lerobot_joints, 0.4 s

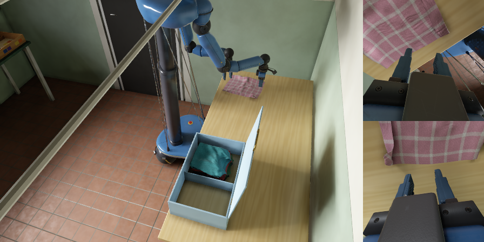R joints 3 19 74 2 -92 -145, 560 -234 98, 3 3 -100, 61 79 4, 44. L joints -45 5 93 0 -98 -43, 357 -59 98, 0 0 -100, -100 -4 0, 45. Torso joints 787. Base. Camera -509 -1739 1469, 18 69 -70, 95 -32 -7
{"right_j1.pos": 2.9, "right_j2.pos": 19.4, "right_j3.pos": 73.7, "right_j4.pos": 1.6, "right_j5.pos": -91.6, "right_j6.pos": -145.0, "right_grip.pos": 47, "left_j1.pos": -44.6, "left_j2.pos": 5.2, "left_j3.pos": 92.9, "left_j4.pos": 0.2, "left_j5.pos": -98.0, "left_j6.pos": -43.1, "left_grip.pos": 48, "t1.pos": 786.9, "forward.pos": 0.0, "left.pos": 0.0, "turn_left.pos": 0.0}

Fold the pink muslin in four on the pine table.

{"right_j1.pos": 0.9, "right_j2.pos": 22.1, "right_j3.pos": 69.8, "right_j4.pos": 0.8, "right_j5.pos": -90.8, "right_j6.pos": -143.4, "right_grip.pos": 50, "left_j1.pos": -43.0, "left_j2.pos": 5.1, "left_j3.pos": 92.9, "left_j4.pos": -0.2, "left_j5.pos": -98.0, "left_j6.pos": -28.7, "left_grip.pos": 52, "t1.pos": 786.9, "forward.pos": 0.0, "left.pos": -0.1, "turn_left.pos": 0.0}
